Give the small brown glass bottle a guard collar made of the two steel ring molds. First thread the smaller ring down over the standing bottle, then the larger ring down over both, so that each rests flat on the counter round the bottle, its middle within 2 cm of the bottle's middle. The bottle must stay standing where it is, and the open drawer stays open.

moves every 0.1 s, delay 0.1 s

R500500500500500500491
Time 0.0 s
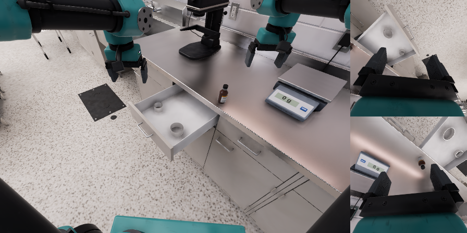C548 R579571376500600500400500507094 L461578363500600500400500506094

R494506502499502503500
R485514506499506506500
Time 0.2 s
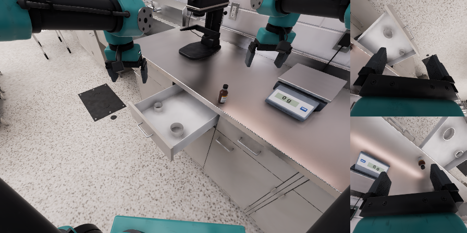C548 R579571376500600500400500507089 L461578363500600500400500506094

R476523511498511510500
R468530514497514514500
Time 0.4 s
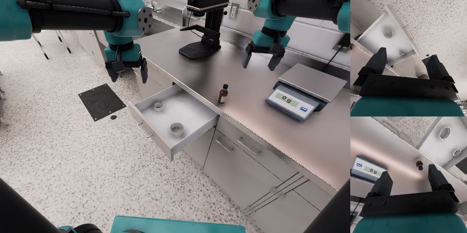C548 R575575378494600500401494513085 L461578363500600500400500506094

R464535516496516516500
R462536517496516516500
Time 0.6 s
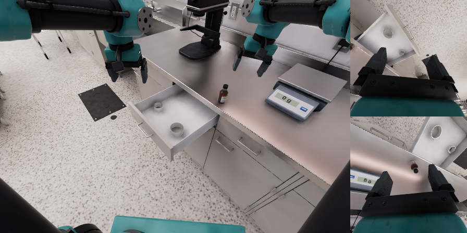C548 R567582381483598498404484524085 L461578363500600500400500506094

R461536517496517516500
R461535518495517516500
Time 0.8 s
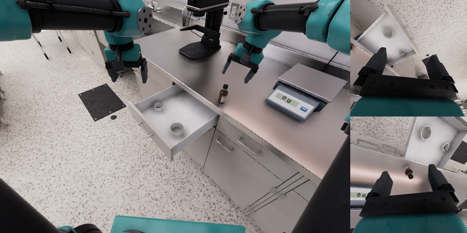C548 R559590385471596498411474536085 L461578363500600500400500506094

R461535518495517516500
R460536519495518516500
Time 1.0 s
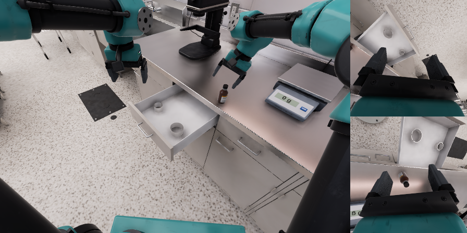C548 R551598389460592498420466549085 L461578363500600500400500506094

R461535519495519515500
R461536520495519515500
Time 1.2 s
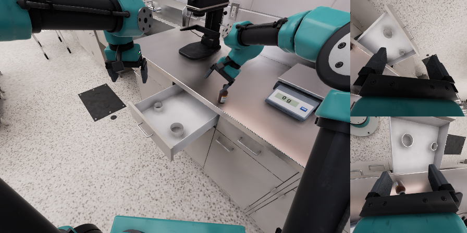C548 R540607394448585502435458563085 L461578363500600500400500506094

R461535520495519515500
R463535520494519514500
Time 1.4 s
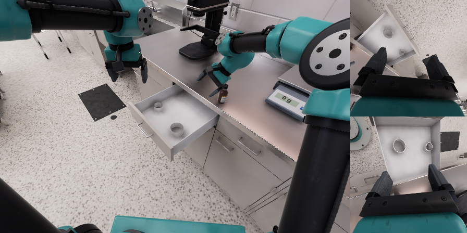C548 R533613397441581506445455571085 L461578363500600500400500506094

R463535520494519513500
R463536521494519513500
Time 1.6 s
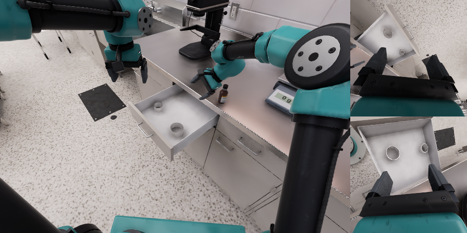C548 R525621402434575511461454580085 L461578363500600500400500506094

R464534521493519512500
R465535522492520512500
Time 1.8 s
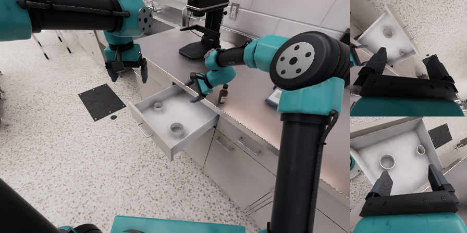C548 R515630407429568518481456588085 L461578363500600500400500506094

R464535523492520512500
R465537524492520511500
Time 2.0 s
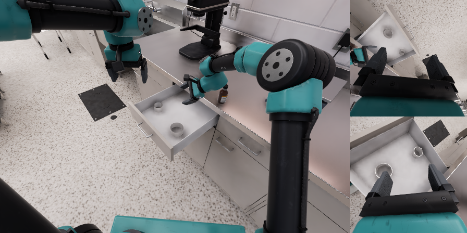C548 R510636411427564523494460591085 L461578363500600500400500506094

R465537524492520511500
R467536524491520511500
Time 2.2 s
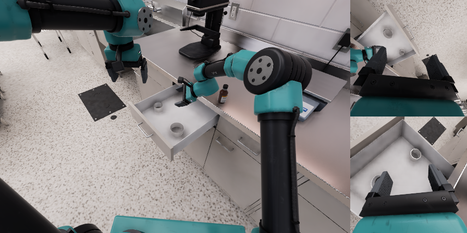C548 R500646417426559532514468593085 L461578363500600500400500506094

R467537524490520511500
R468537524491520511500
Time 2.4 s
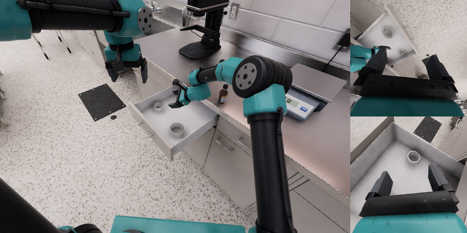C548 R493654422426555538531477592085 L461578363500600500400500506094

R470535524491519510500
R472534523491518510500
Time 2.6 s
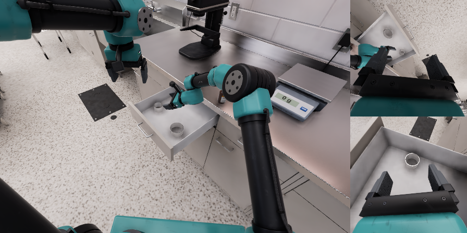C548 R488660426428553544542484589085 L461578363500600500400500506094

R476528519493516509500
R481524516494513507500
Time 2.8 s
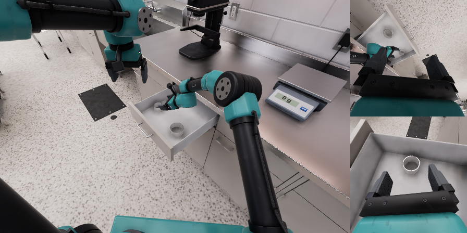C548 R482667431430551549554493584085 L461578363500600500400500506094

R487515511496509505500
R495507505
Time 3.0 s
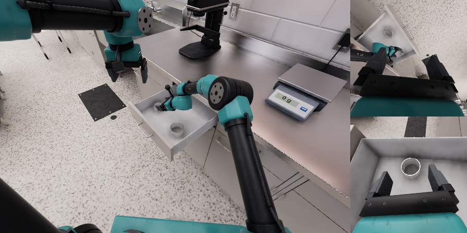C548 R479672434432550553561499579085 L461578363500600500400500506094

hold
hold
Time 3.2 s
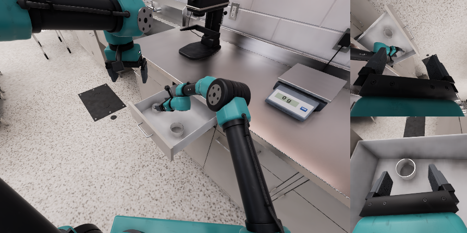C548 R478673434432550554563500578085 L461578363500600500400500506094

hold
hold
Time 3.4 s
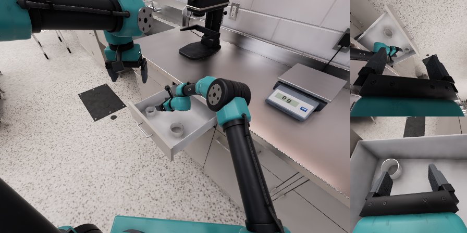C548 R478673434432550554563500578085 L461578363500600500400500506094

R493500493
R485500486
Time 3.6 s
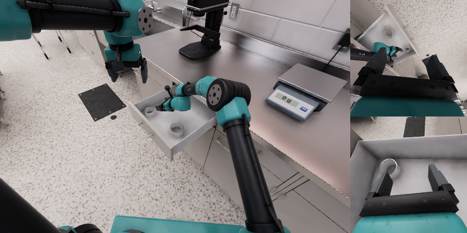C548 R478673434432550554563500578085 L461578363500600500400500506094

R481501481
R480501480
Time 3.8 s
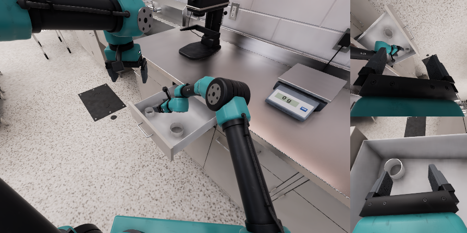C548 R473673429432550554563500578085 L461578363500600500400500506094

R481500481
R485500485500500500500
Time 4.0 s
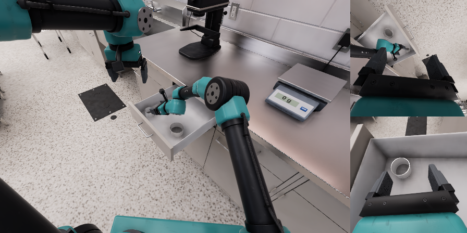C548 R470673426432550554563500578085 L461578363500600500400500506094

R492501491
hold
